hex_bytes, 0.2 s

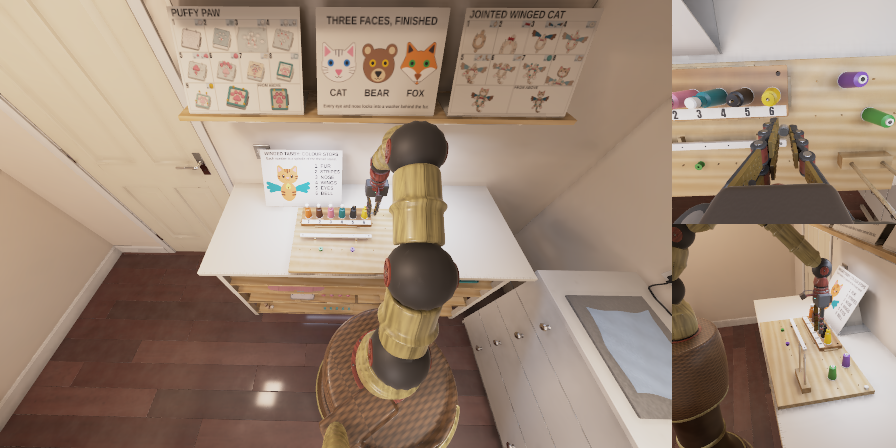R 170 801 682, 0 100 -1, 100 0 -1, 15. Base. Camera 1812, 0 80 60, 100 0 0

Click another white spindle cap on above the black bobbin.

916647759800800800FFF800800800
